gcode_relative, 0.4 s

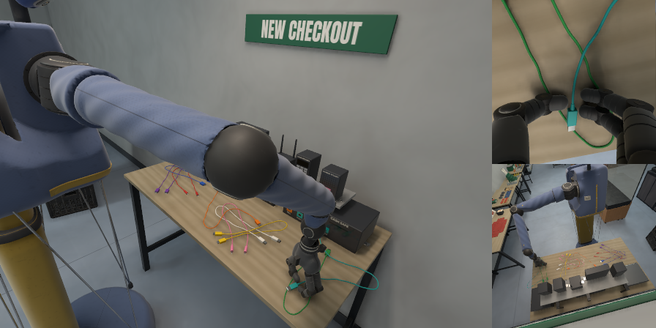R 486 -806 2, 0 0 -100, -35 -94 0, 17, tips 0 -21 159, 15 19 160, -15 19 160. Base. Camera -145 -1050 787, 68 58 -45, 67 -74 6

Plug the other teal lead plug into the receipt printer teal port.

G91 G1 X-2.1 Y1.0 Z0.4 A0.0 B0.0 C0.0 S3.9
M100 (thumb) 0.0 6.9 -0.2
M100 (index) 0.0 -8.4 -0.1
M100 (middle) 0.0 -8.5 -0.2
